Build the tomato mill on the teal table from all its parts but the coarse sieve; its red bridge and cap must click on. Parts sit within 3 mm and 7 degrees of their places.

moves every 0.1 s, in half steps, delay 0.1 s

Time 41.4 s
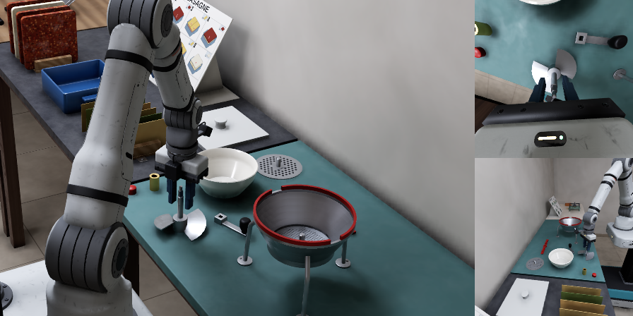C530 R486751627500600500587500451033e468619571

hold
hold
hold
hold
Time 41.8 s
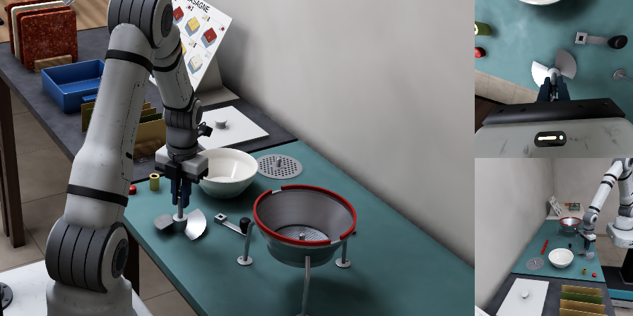C530 R486751627500600500587500451013e468619571

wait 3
R500478500
R501454498
R507424495500498500500
R512404489
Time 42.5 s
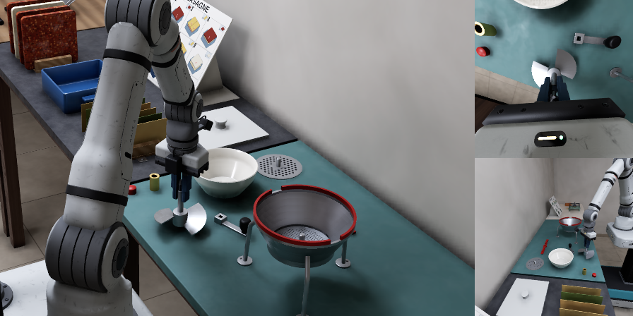C530 R486745626500600500587500451012e467618568

R521394484
R529394478
R539400473500498500500
R547404469
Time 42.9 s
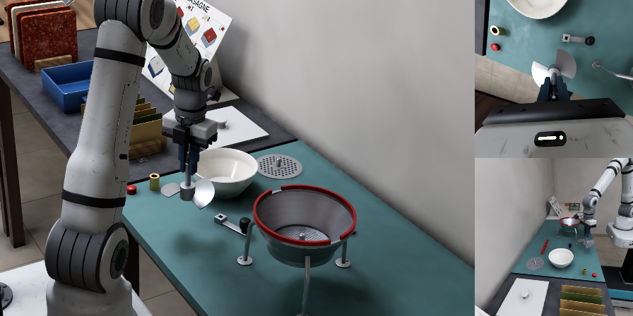C530 R491724623500600500588500452012e465610555

R555412463
R563418457
R570428452
R575436449500498500500
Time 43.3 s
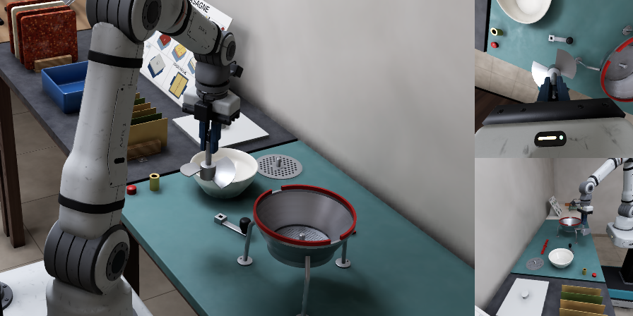C530 R502707615500600500588500453012e465605543

R581444445
R583454442
R586466439
R590480437
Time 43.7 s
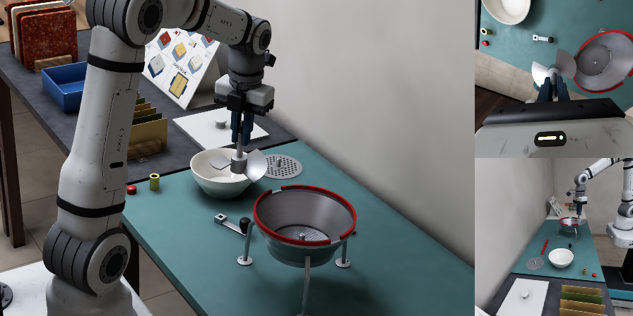C530 R519696604499600500588501453012e466603535

R591494436498498499500
R593508437
R587528440
R581546445
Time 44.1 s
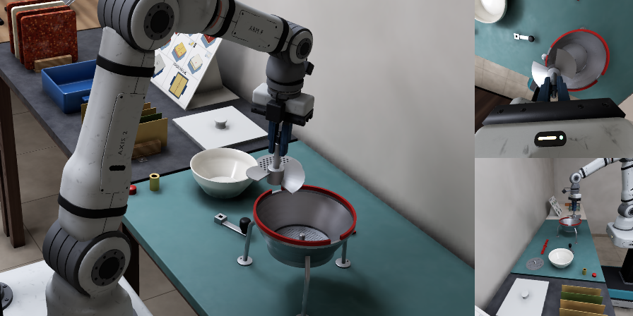C530 R537696591499600500589500454012e471604533

R566568454501498498500
R548582465
R528580479
R512564492
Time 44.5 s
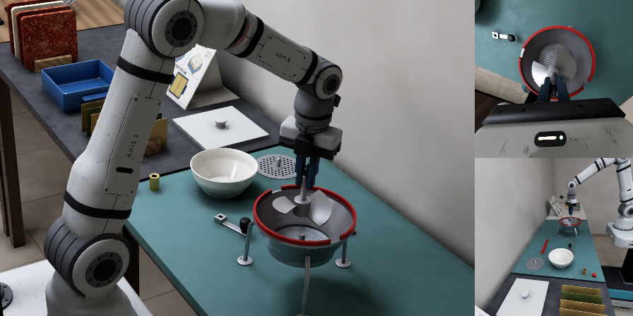C530 R549710582500600501589500455012e480607535

R503540497
R500520500
R500506500
R499502502
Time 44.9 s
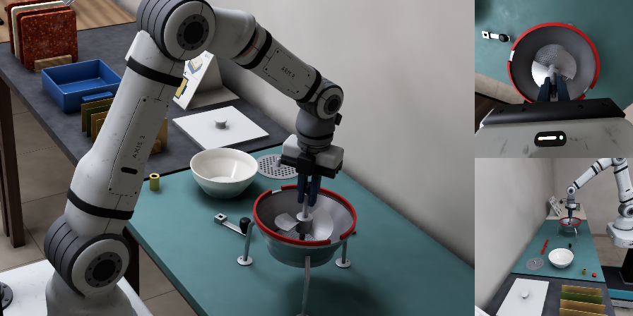C530 R550717581500600501589500455012e485609537

hold
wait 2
R498508499
R498518499
R498524499
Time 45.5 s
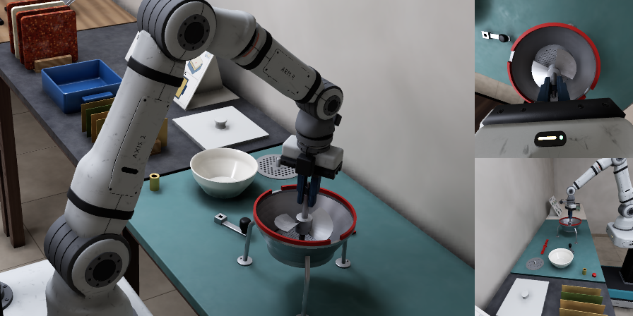C530 R550718582500600501589500455012e485609537

R500524500
R499522502
R499522502
R500518500
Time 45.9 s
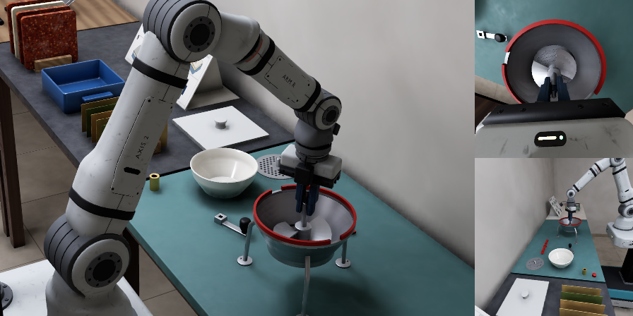C530 R550723582500600500589500455012e487610539

R500512500
R498504499
R498500499
hold
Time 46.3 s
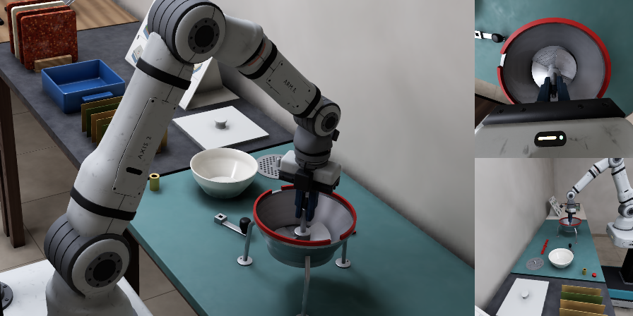C530 R550726582500600500589500455012e488611540

hold
R500502500500500500532
hold
hold
R500500500
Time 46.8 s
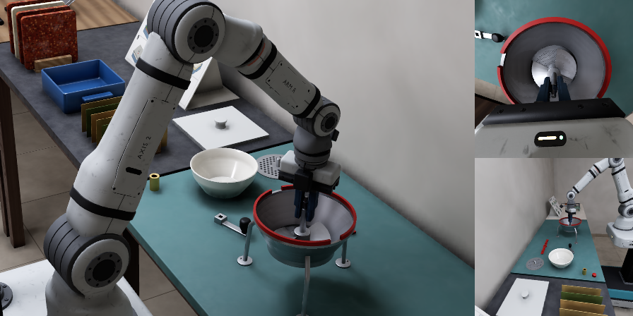C530 R550726582500600501589500455018e489611540

hold
hold
hold
hold
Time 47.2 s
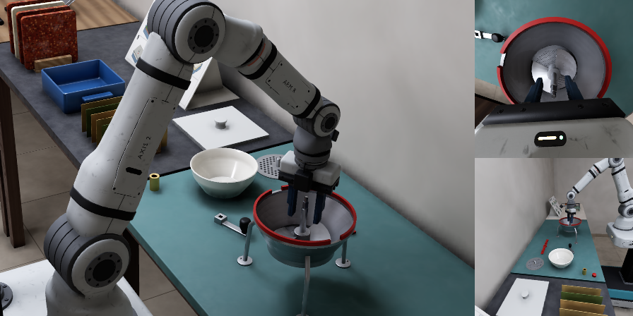C530 R550726582500600501589500455044e489611540

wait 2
R500478500
R500452500
R496420502
R491404508500498500500
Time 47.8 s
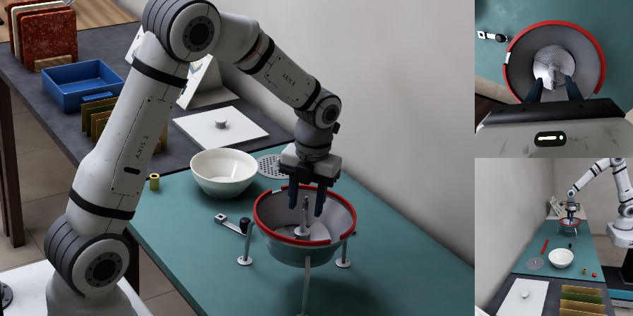C530 R550720582500600501589500455044e487610538

R475406526500494500500
R458424546499494502500
R439454566499492502500
R427480577500492500500
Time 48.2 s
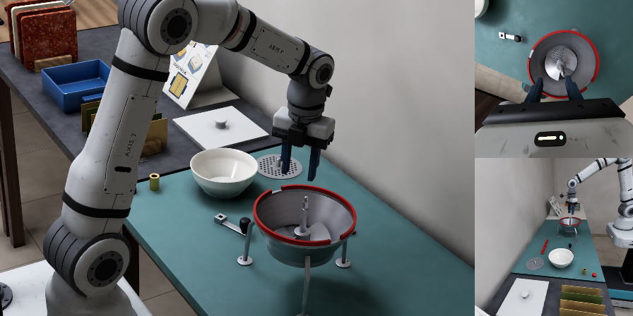C530 R544703588500600500591500458044e478606535

R420502582500492500500
R420518582500494500500
R423530581500492500500
R424536580502492501500
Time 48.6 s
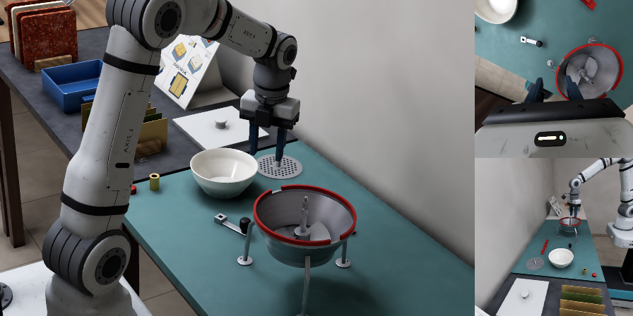C530 R528704605501600500593499463044e473606539

R424540580502492501500
R425546578502492501500
R427550577502492501500
R428550575502492501500
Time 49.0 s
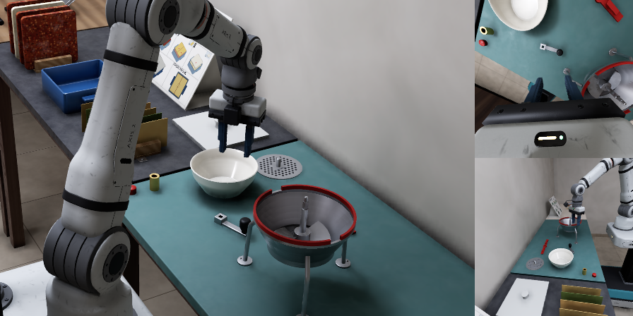C530 R513712621501600500595499468044e472608548

R430552577500492500500
R430554577500492500500
R429556574502494501500
R431558572502494501500
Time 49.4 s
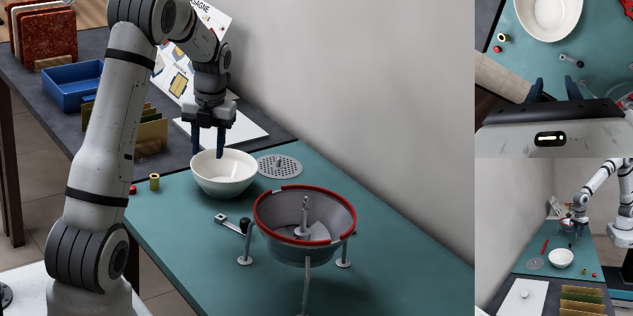C530 R498723636501600500596499474044e470614561

R431560572502492501500
R431562572500492500500
R432562571500492500500
R433562569502492501500
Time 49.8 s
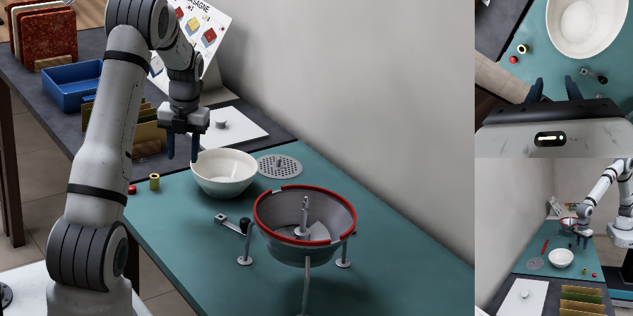C530 R484735651501600499598499478044e466622575

R436564569502492501500
R440564564502492501500
R452556551
R465542535502496501500
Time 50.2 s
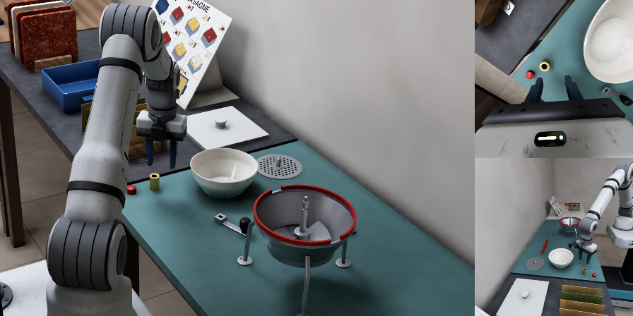C530 R471748664500600499599500484044e461634588

R482526519
R494516508
R500508500
hold
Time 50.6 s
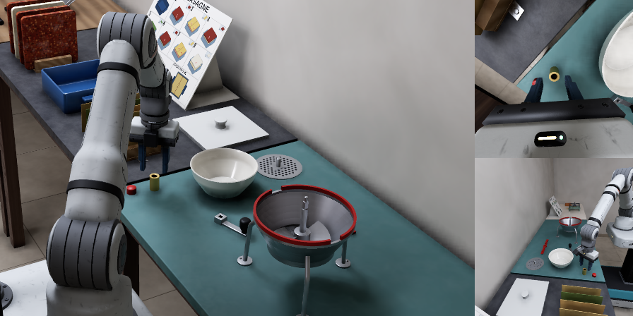C530 R468754668500600500599500485044e459639593

hold
hold
R502514501
R502528501
R502538501
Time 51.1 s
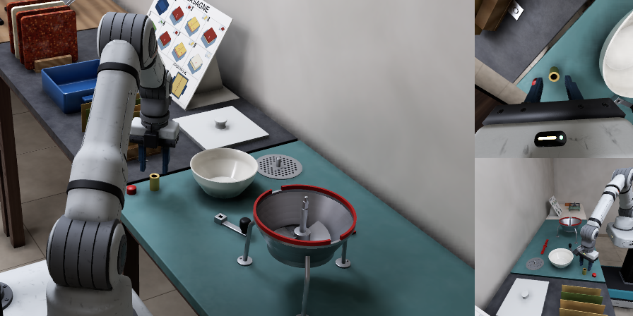C530 R468754668500600500599500485044e459640594

R500534500
R500526500
R500516500
R500506500
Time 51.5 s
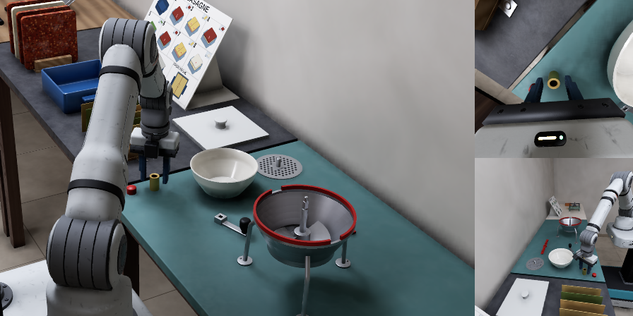C530 R468761668500600500599500485044e460644596

hold
hold
hold
R500500500500500497460
R500500500501500498460
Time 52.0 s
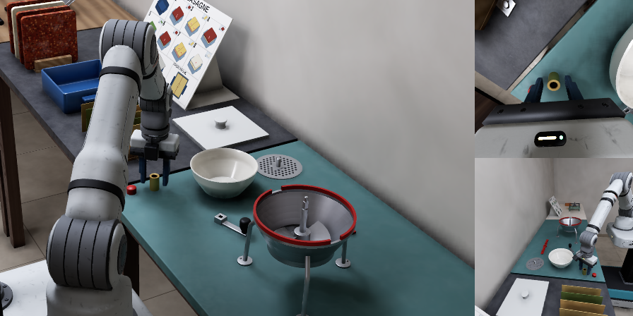C530 R468762668500600500599500485044e460644596

R500500500500500500460
R500498500500500500460
hold
R498500499
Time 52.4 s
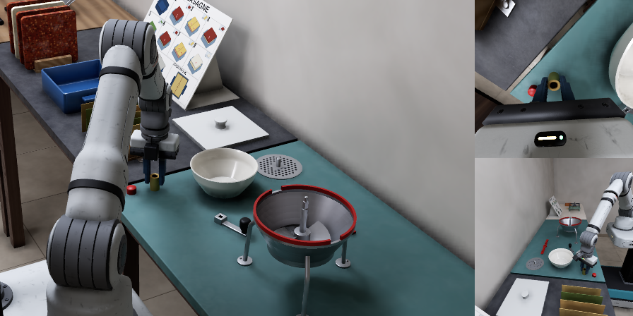C530 R468762668500600500599500485024e460644596

hold
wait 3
R503478497
R508454491
R524426475500496500500
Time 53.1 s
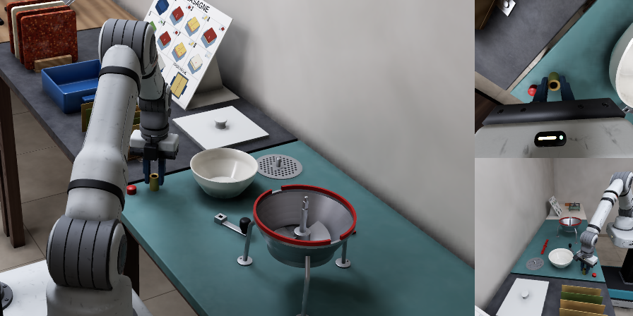C530 R468761668500600500599500485023e459643596

R539414460499494502500
R554412446499492502500
R557418439500492500500
R563426433500492500500
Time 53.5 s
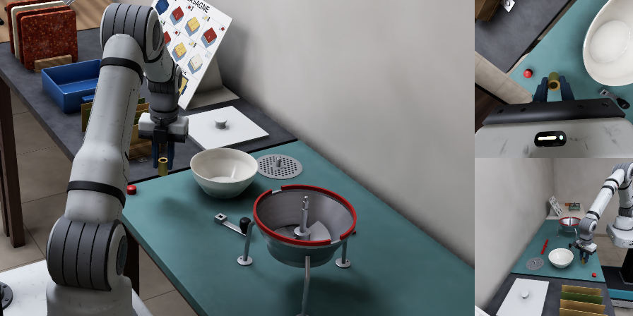C530 R475745661500600500599500489023e462632586

R565430429498492499500
R568436426498492499500
R568440426498492499500
R571442426500492500500
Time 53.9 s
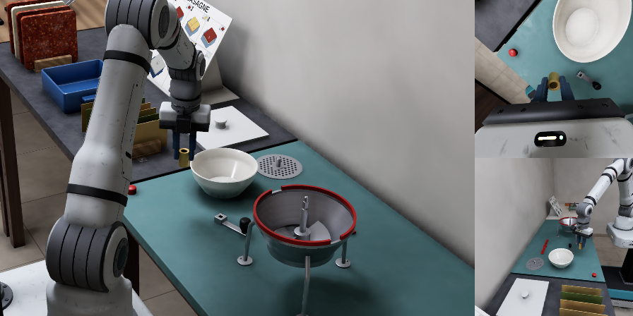C530 R488731646500600500600500494023e467620572

R572444425500492500500
R573448423498492499500
R575450422498492499500
R575452422497492500500
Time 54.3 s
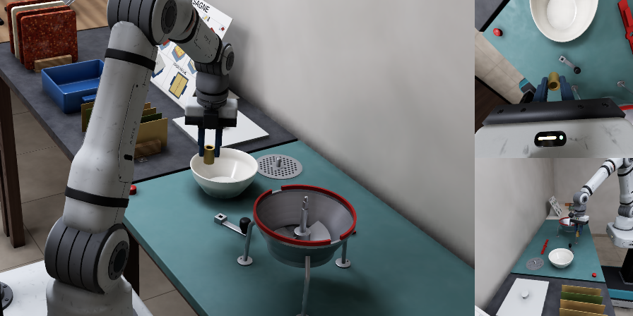C530 R503720631500600501600500500023e470612558

R576454420499494502500
R576456420500494500500
R576458420498492499500
R577462419498492499500
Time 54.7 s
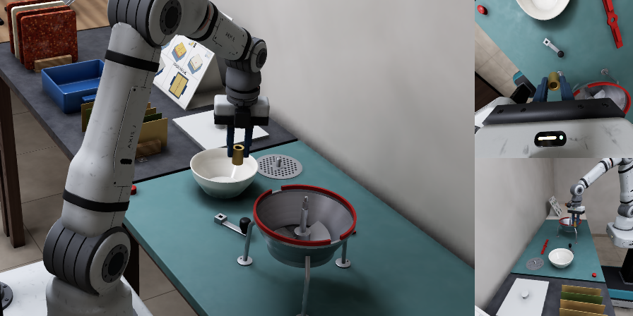C530 R518711615499600501600501505023e472608546

R579466420498492499500
R580470418498492499500
R580474418498492499500
R578484417500492500500
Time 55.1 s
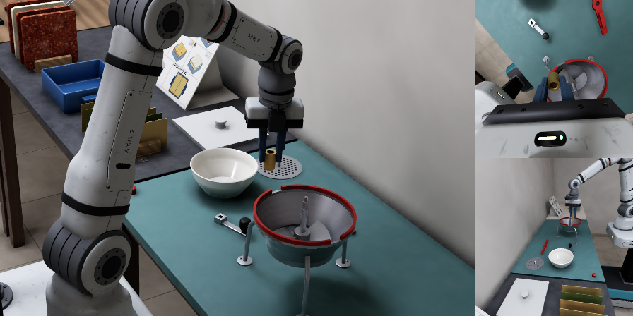C530 R534704598500600500599500511023e474606538

R573496423500494500500
R556514443498496499500
R534528466498496499500
R514528486
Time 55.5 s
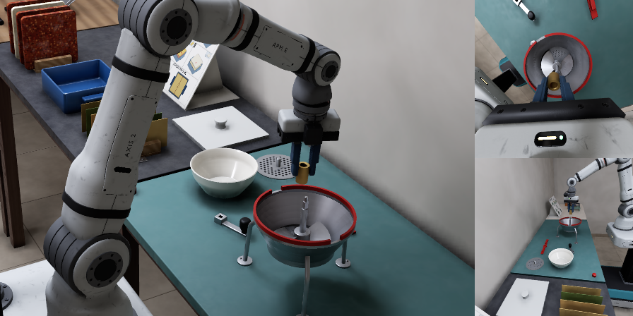C530 R548702583499600500599500515023e479606534

R504518495
R501508498
R500504500
hold
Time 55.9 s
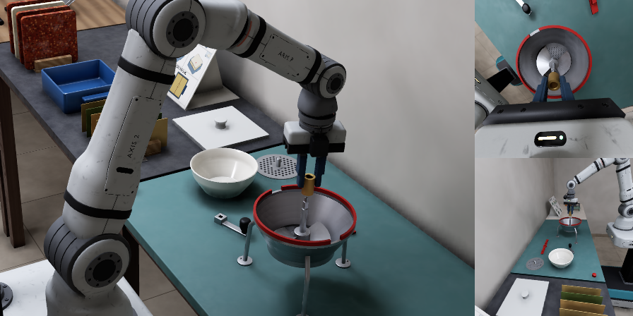C530 R550707581500600500599500516023e481607534

hold
hold
R500512500501500498500
R498526499
R498536499
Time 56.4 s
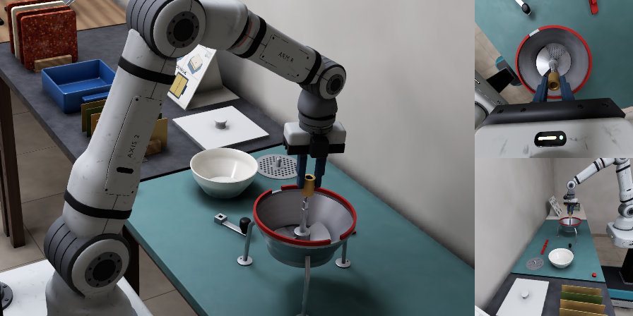C530 R550708581500600500599500516023e481607535

R500536500
R500538500
R498540499
R500546500
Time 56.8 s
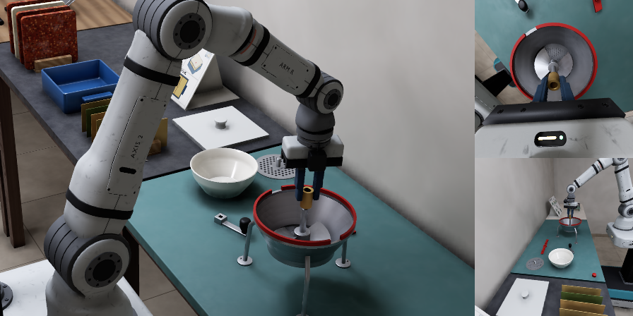C530 R550715581500600500599500516023e484608536

R500554500
R500552500
R500542500
R498528499
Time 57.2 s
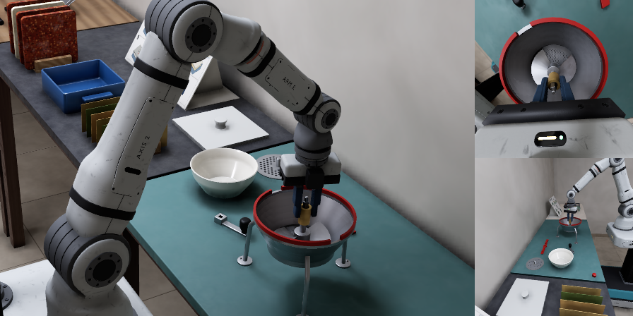C530 R550726581500600500599500516023e488611539

R498518499
R500508500
R500502500
hold
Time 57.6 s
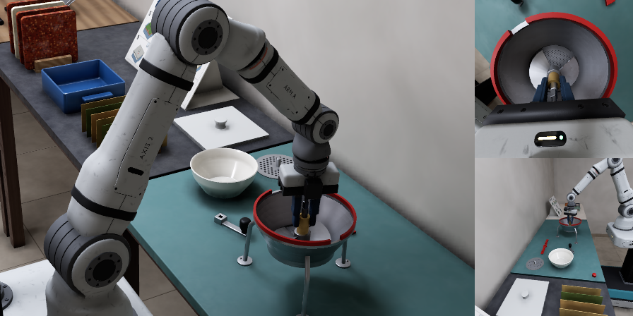C530 R550730581500600500599500516023e490612541

hold
R500500500500500500531
hold
hold
hold
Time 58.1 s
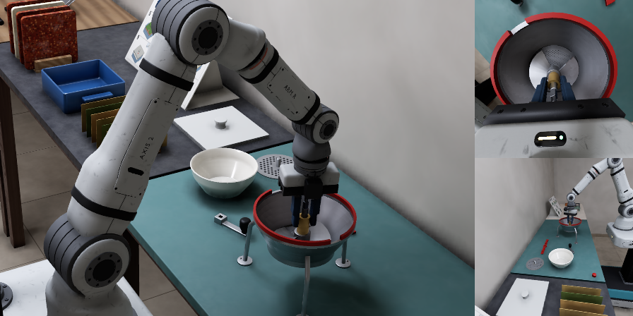C530 R550730581500600500599499516030e490612541

hold
hold
hold
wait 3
R500480500
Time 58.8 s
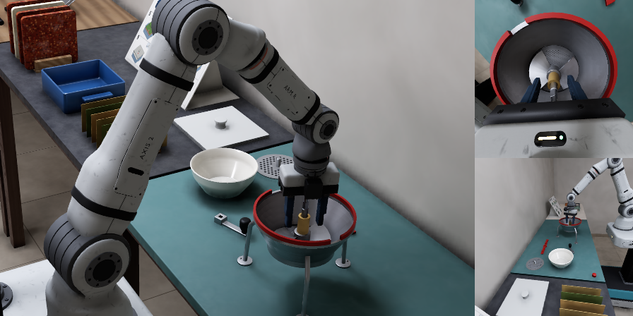C530 R550730581500600500599499516054e490612541

R500456500
R498424499
R500408500
R502408510500498500500
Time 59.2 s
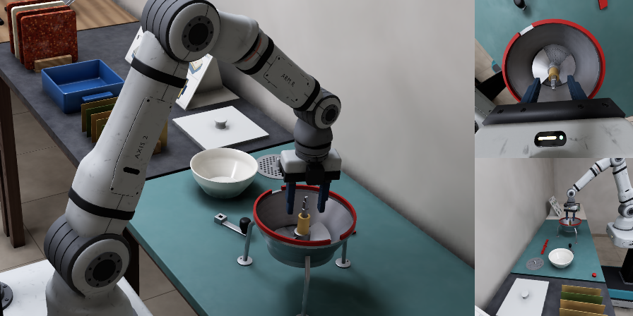C530 R550720581501600500599499516054e486610538

R508424525500496500500
R517450554500492500500
R526474580499490502500
R530500597499488502500
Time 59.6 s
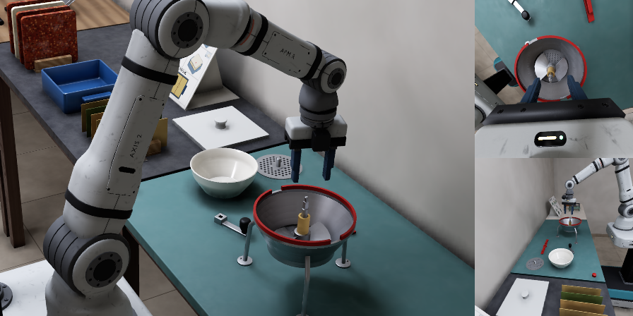C530 R552706588501600501598499520054e482608537

R534518602500488500500
R532532601500488500500
R531540600501486498500
R530550597501486498500
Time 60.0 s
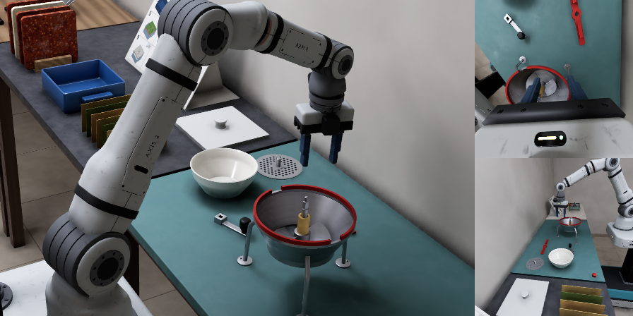C530 R558709609500600499596500528054e492616550

R530554594503488500500
R529560590502488501500
R530566586500488500500
R526574580501486498500
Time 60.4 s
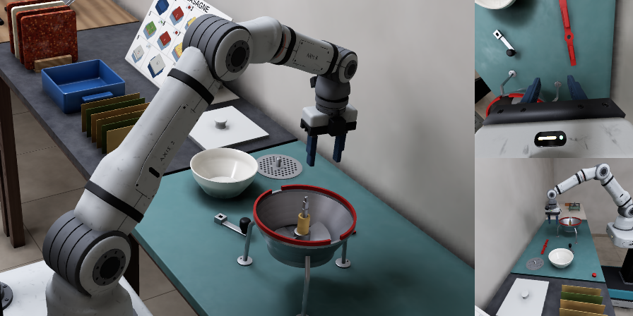C530 R564721627500600500593500537054e501629564

R525578576501486498500
R523586569503486500500
R519592564501488498500
R515596550501488498500
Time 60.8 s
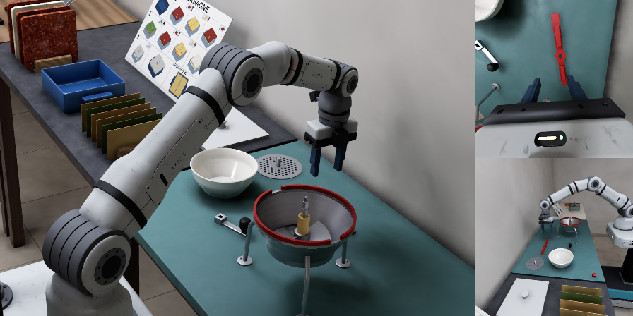C530 R569737643500600500589500546054e508647576

R513596537501488498500
R509582523502490501500
R505562512502494501500
R502536504501496498500
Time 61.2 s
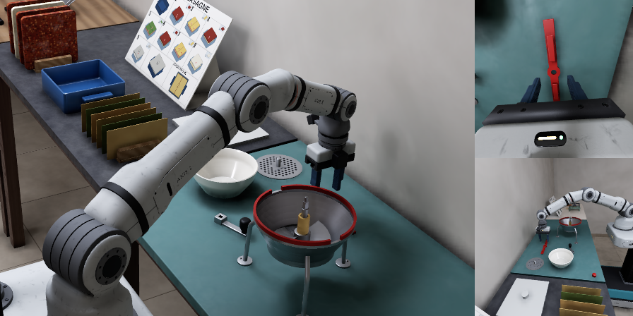C530 R571755650499600500585501552054e513664584

R498520499
R498508499
hold
hold
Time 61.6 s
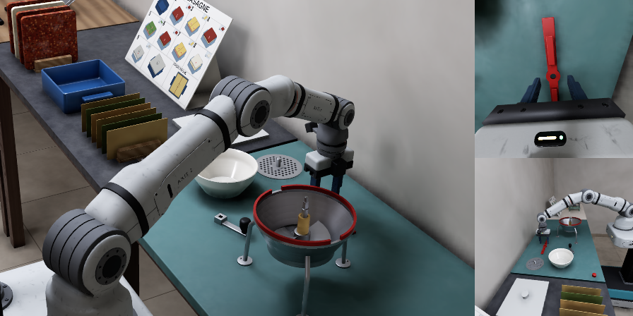C530 R571759650500600500585500553054e513667585

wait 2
R498512499500502500500
R497524497
R497534497
R498530499500502500500
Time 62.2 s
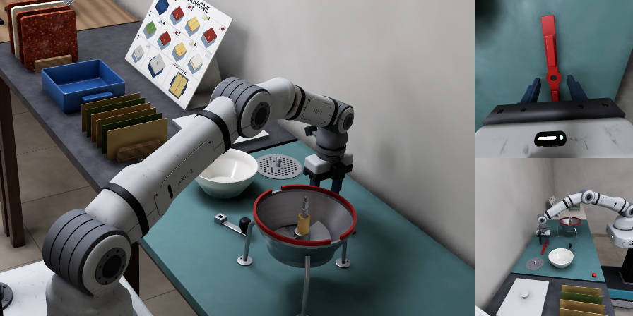C530 R571762649500600500585500552054e513667585

R500524497
R500514500
R500506500
hold
